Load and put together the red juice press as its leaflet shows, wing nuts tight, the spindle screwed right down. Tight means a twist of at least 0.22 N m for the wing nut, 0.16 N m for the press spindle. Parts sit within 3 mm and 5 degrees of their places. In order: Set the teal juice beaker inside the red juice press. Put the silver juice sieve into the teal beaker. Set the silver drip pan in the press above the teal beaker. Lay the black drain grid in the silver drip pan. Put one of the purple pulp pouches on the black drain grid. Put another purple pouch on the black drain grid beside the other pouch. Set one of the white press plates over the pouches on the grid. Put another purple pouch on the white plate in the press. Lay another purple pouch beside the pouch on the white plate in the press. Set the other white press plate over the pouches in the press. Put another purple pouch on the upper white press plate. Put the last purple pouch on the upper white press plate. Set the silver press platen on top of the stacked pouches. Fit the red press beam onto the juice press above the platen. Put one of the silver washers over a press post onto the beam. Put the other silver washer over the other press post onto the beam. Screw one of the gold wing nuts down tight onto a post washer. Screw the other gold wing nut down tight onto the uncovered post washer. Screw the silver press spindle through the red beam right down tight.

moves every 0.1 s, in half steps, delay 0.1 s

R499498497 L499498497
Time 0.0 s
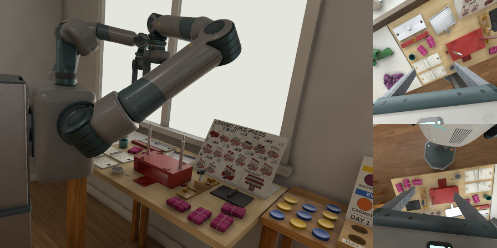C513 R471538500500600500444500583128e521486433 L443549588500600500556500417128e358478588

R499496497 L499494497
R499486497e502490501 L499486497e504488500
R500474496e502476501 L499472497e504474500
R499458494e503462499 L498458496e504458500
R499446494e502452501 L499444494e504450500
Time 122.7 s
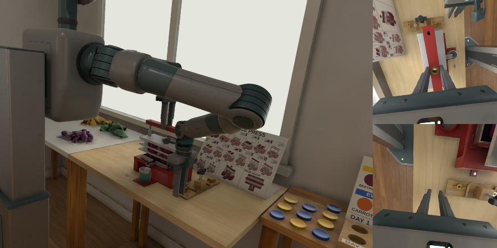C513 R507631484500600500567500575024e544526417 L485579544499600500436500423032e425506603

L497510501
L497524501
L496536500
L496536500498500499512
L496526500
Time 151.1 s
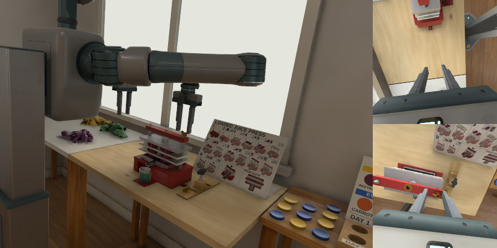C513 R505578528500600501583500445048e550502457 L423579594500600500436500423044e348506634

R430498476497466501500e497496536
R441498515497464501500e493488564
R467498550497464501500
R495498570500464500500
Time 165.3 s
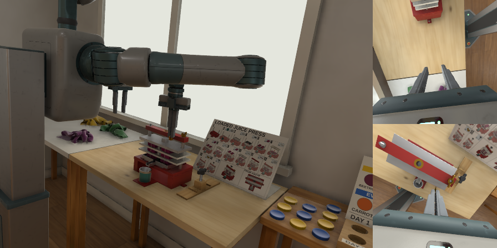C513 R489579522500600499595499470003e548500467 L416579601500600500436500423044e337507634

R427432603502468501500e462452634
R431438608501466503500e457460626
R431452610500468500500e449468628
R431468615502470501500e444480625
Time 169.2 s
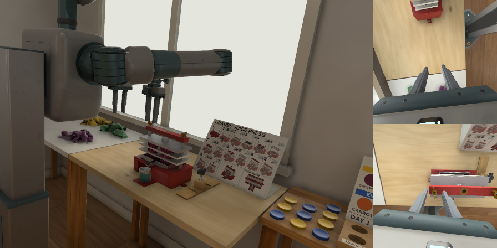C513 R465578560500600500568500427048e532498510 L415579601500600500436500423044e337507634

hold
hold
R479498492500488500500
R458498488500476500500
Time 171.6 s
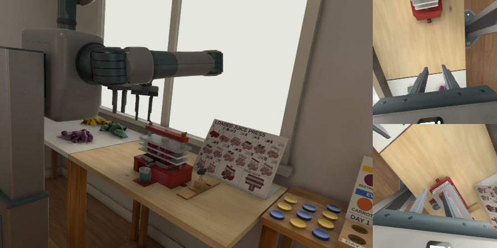C513 R455578565500600499599500517047e525499520 L415579601500600500436500423044e337507634

R557500441503464499500
R540500417501464498500
R510500412501466498500
R479498424500466500500
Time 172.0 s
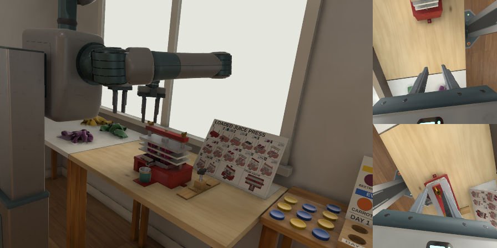C513 R463578557500600500593500537048e532500510 L416579601500600500436500423044e337507634

R454498460500466500500e486494519
R438498497498464499500
R443498535498464499500
R459500559497464501500
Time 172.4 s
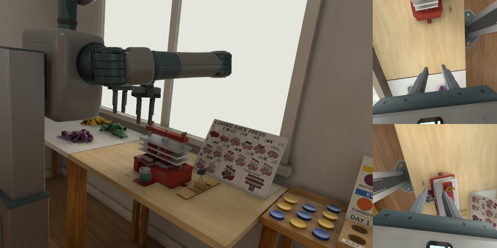C513 R457578551500600500584499554048e532499511 L416579600500600500436500423044e337507634

R493500561499464502500
R526500549502464501500
R559498515502466501500
R578498485502466501500
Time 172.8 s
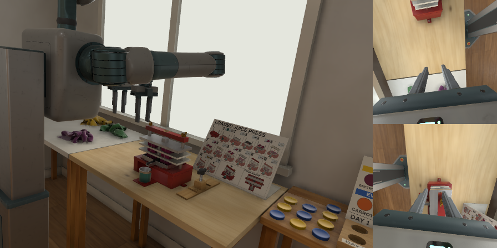C513 R456578561500600499571500570047e527500517 L415579601500600500436500423044e337507634

R576498453502466501500
R563500433501464498500
R526500427501464498500e535498444
R488498436501464498500e514494478
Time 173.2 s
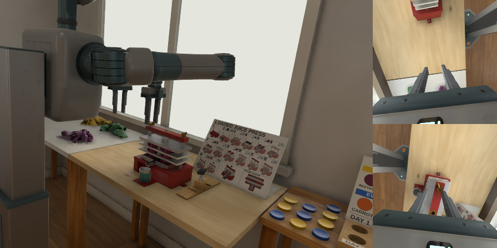C513 R467579554500600500556500583048e535501506 L416579601500600500436500423044e337507634

R452498463500464500500e487494520
R430498492498466499500
R433500524498466499500
R450500547499464502500
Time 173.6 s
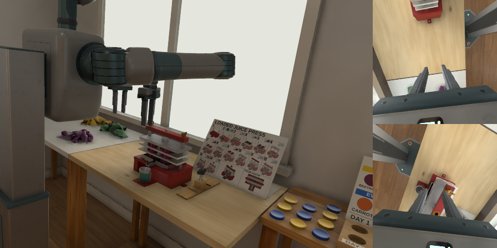C513 R460578549500600500538499593048e534500507 L416579600500600500436500423044e337507634

R490500555499464502500
R529498551502464501500
R571498525502464501500
R591498502502464501500
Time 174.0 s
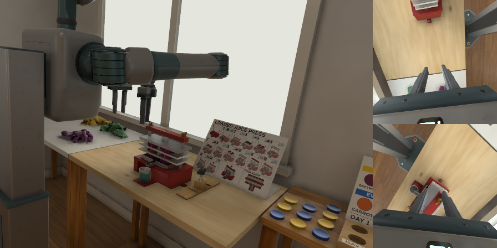C513 R459579557500600499518501598047e530501513 L415579601500600500436500423044e337507634

R558500501502466501500
R510500514501468498500
R480500518501476498500
hold
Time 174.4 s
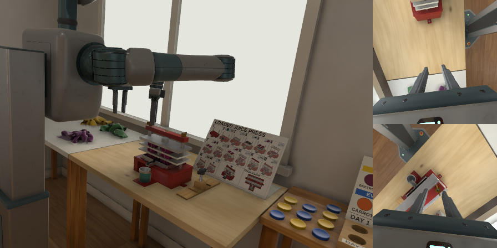C513 R467579559499600500499500600048e535502507 L416579600500600500436500423044e337507634

hold
hold
hold
hold
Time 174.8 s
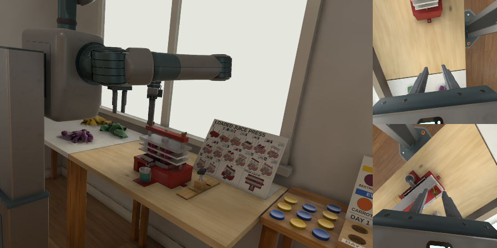C513 R465579560500600500495500600048e533503510 L415579601500600500436500423044e337507634

hold
R498498499500500500460
R498498499500500500460
R499498497500500500467
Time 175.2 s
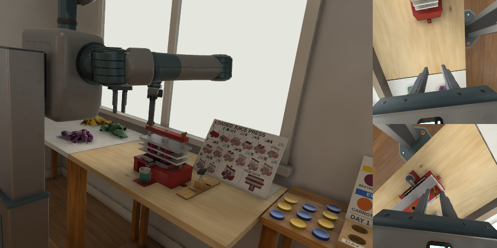C513 R465579560500600500495500600018e533503510 L415579601500600500436500423044e337507634

hold
R500498496500508500500
R500498496500542500500e501492498
R500498496500582500500
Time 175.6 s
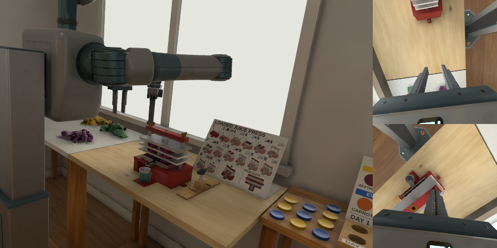C513 R465579560500600500497500600003e533502510 L415579601500600500436500423044e337507634

R500498496500612500500
R500498496500626500500
R500498496500630500500
R500500496500632500500e500496500
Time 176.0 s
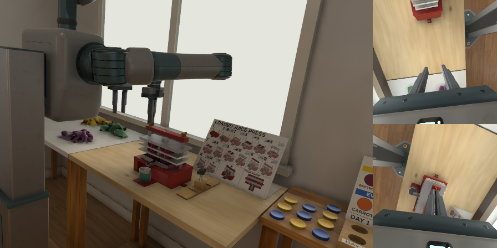C513 R465579561500600500555500584003e532501510 L415579601500600500436500423044e337507634

R500500496500632500500
R500500496500628500500
R500498496500604500500
R500498496500574500500
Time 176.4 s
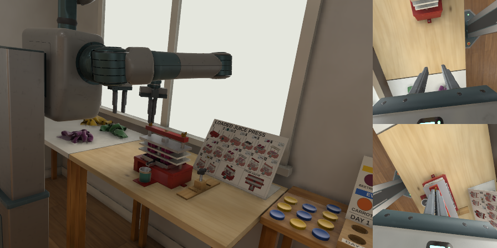C513 R465579561500600500597500526003e532500510 L415579601500600500436500423044e337507634

R500498496500552500500e501496498
R500498496500542500500
R500498496500540500500
R500498496500538500500
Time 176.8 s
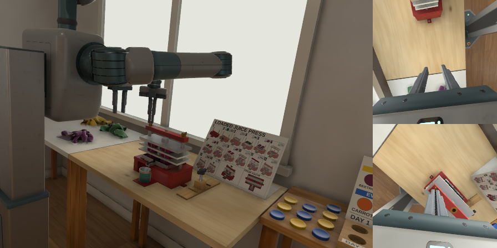C513 R465579561500600500600500495003e532500510 L415579601500600500436500423044e337507634

R500498496500530500500
R500498496500522500500
R500498496500496500500
hold
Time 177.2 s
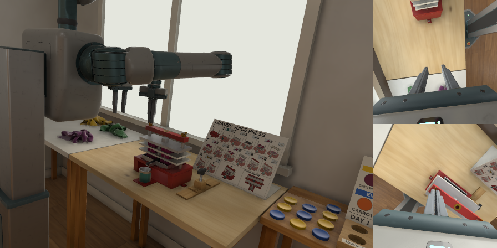C513 R465579561500600500598500480003e532500510 L415579601500600500436500423044e337507634

hold
hold
hold
R500498496500498500523
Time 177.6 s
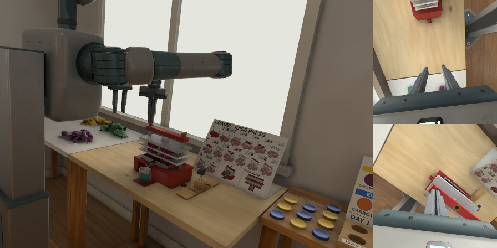C513 R465579561500600500599500484003e532500510 L415579601500600500436500423044e337507634

hold
hold
hold
R501496498
R499482497
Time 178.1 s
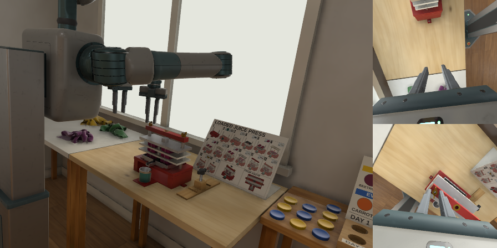C513 R465579560500600500599500484026e532500510 L415579601500600500436500423044e337507634

R502466497
R515460491500506500500
R537464483500512500500
R568470469500522500500
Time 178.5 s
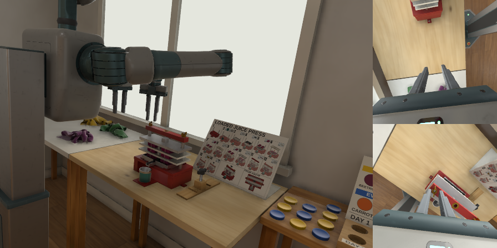C513 R466575560500600500599500484026e533498509 L415579601500600500436500423044e337507634

R594476455500530500516
R613490443500532500500e553496387
R621506438500530500500
R621522438500524500500
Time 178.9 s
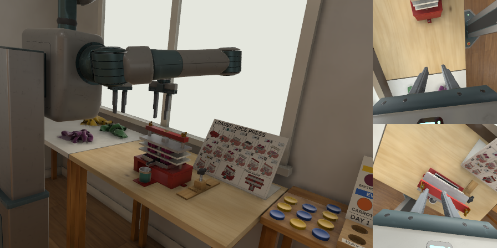C513 R479571554500600500595500470042e540496495 L415579601500600500436500423044e337507634

R618532439500518500500
R619538442498512499500
R620538443499510497500
R620542443499510497500e519528397
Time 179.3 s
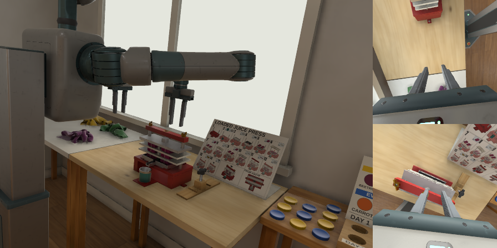C513 R499576545499600500591501459042e547500475 L416579600500600500436500423044e337507634

R613546439501512498500e514530398
R603558432500516500500e509532402
R589570425500520500500
R576582420499524497500
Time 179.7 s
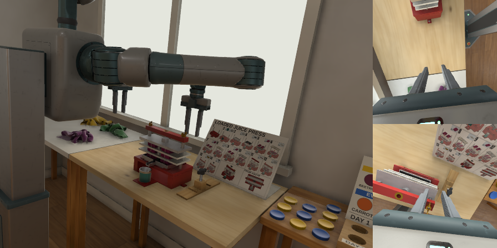C513 R518583535499600500588501453042e550505457 L416579601500600500436500423044e337507634

R561590420501526498500
R545594427501526498500
R532592440500522500500
R518582459498516499500
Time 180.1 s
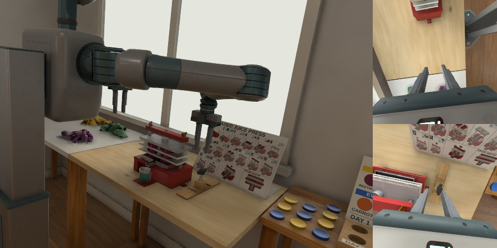C513 R529598522500600500581501441042e550512441 L416579600500600500436500423044e337507634

R508568479e499524497
R501544491
R498522499501500498500
hold
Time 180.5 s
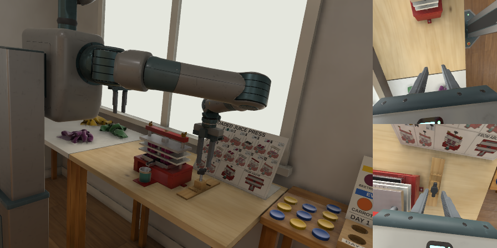C513 R532610517500600499576500435042e549517438 L416579600500600500436500423044e337507634

hold
hold
hold
hold
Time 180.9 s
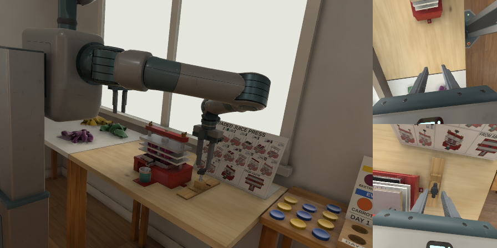C513 R532611517500600500577500436042e549517438 L416579600500600500436500423044e337507634

hold
R497498501
R496496502
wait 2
R498498499
hold
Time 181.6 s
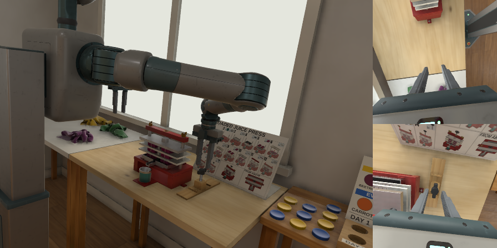C513 R532611518500600500577500436042e549517439 L416579600500600500436500423044e337507634

hold
R499516497500502500500
R498532499500504500500
R498546499
R498546499
R497534498
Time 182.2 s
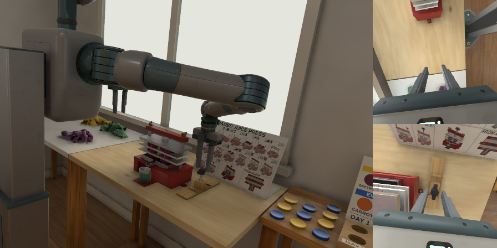C513 R532615518500600500576500434042e549519440 L416579600500600500436500423044e337507634

hold
hold
R498500499500500500460
R498498499500500500460
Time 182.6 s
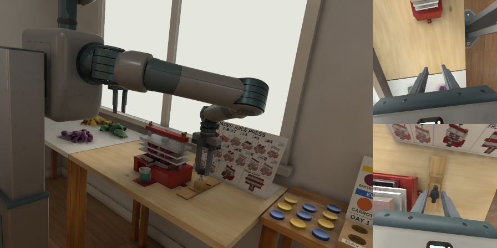C513 R532620518500600500575500434042e549522440 L416579600500600500436500423044e337507634

R498498499500500500473
hold
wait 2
R498476499
R498454499
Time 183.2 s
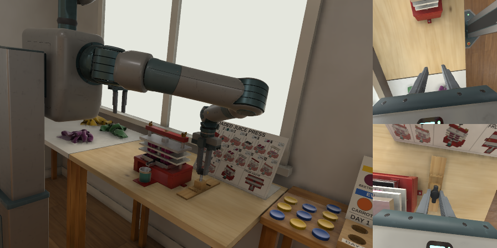C513 R532620518500600500575500434027e549522440 L416579600500600500436500423044e337507634

R497426501500498500500e501468494
R495408504500494500500e502458497
R493390515500482500500e503450507
R489378526500472500500
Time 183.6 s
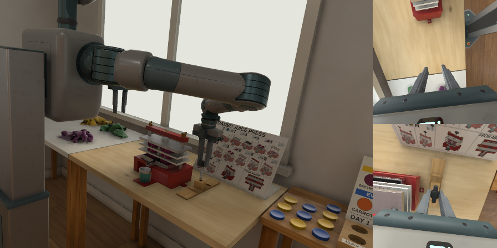C513 R531606519500600500578500437027e549515439 L416579600500600500436500423044e337507634

R483370539500464500500
R473370547500460500500
R457376554500462500500
R444384557500464500500e500444573
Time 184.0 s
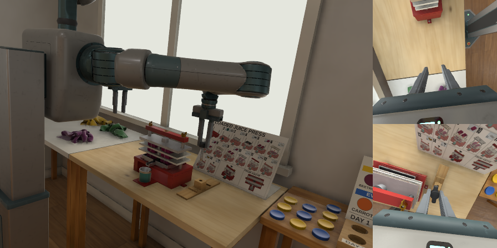C513 R528585526500600500589500455027e550507444 L416579600500600500436500423044e337507634

R426392558500468500500e496442587
R414400555498470499500e494442590
R400408551500472500500e488446596
R392418546500474500500e484452598
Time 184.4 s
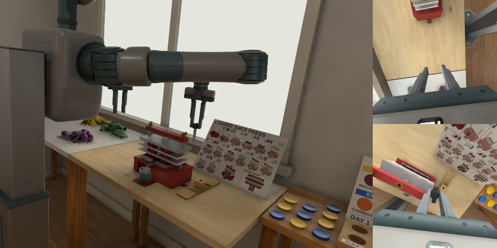C513 R517570534500600500595500469027e549499454 L416579600500600500436500423044e337507634

R380436541499478502500e481454599
R376454534499482502500
R378474526499488502500
R393492516500492500500
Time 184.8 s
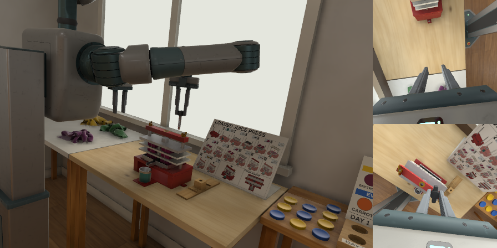C513 R496560542500600499598500482027e546490474 L416579601500600500436500423044e337507634

R426512509
R458524502502498501500
R482522498
hold
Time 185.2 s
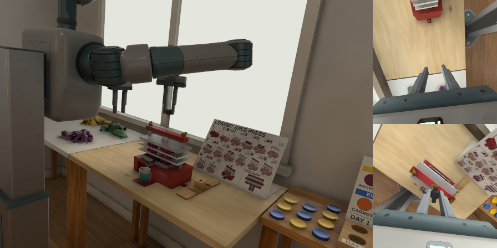C513 R486562544501600500599499484027e544490481 L415579601500600500436500423044e337507634

hold
hold
hold
R499508497
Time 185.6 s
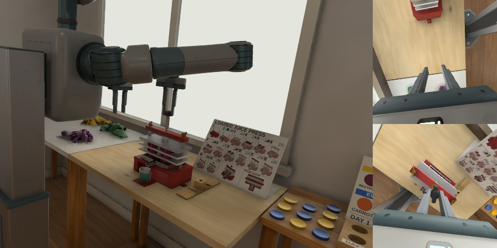C513 R486563543500600500599500484027e544491482 L416579601500600500436500423044e337507634

R499518497
R499526497
R499528497
hold
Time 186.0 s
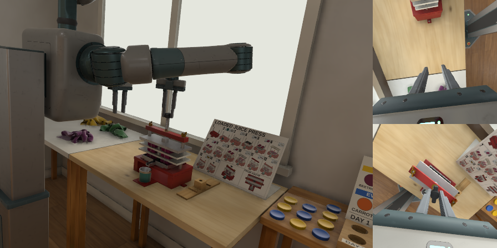C513 R486566544500600500599500484027e544492482 L416579601500600500436500423044e337507634

hold
R498502499
hold
hold
R499500497500546500500e496490502
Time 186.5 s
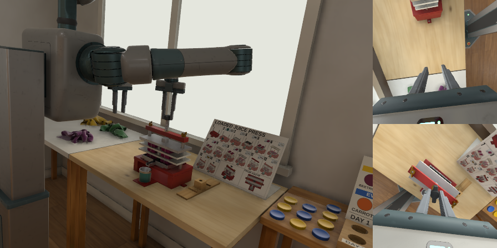C513 R486568544500600500599500484027e544494482 L415579601500600500436500423044e337507634

R499500497500592500500
R499498497500628500500
R499498497500634500540
R499498497500600500540
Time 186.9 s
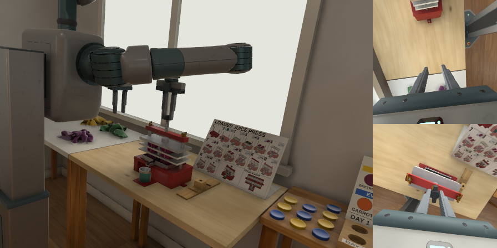C513 R486568544500600500585500447027e544492482 L415579601500600500436500423044e337508634

R498498499500556500530
hold
R494498499500504500500
R474500493500492500500e494494517
